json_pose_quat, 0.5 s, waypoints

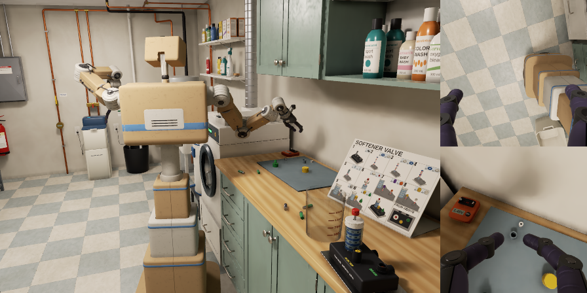R 165 -726 225, 43 -56 -71, -79 -61 0, 23, tips 0 -20 146, 0 20 147. L 365 368 275, 0 0 -100, 0 -100 0, 126, tips 0 75 146, 0 -74 147. Base. Camera -1711 -242 642, 97 -2 -26, -2 -100 -2
{"right": {"position": [0.165, -0.726, 0.225], "rotation": [0.169, 0.831, -0.405, 0.342], "gripper": 0.023, "thumb": [0.000, -0.020, 0.146], "index": [0.000, 0.020, 0.147]}, "left": {"position": [0.365, 0.368, 0.275], "rotation": [0.000, -1.000, 0.000, 0.001], "gripper": 0.126, "thumb": [0.000, 0.075, 0.146], "index": [0.000, -0.074, 0.147]}, "base": [0.000, 0.000, 0.000]}

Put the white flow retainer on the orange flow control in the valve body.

{"right": {"position": [0.212, -0.834, 0.066], "rotation": [0.166, 0.781, -0.557, 0.229]}, "left": {"position": [0.365, 0.367, 0.276], "rotation": [0.000, -1.000, 0.000, 0.000]}, "base": [0.000, 0.000, 0.001]}
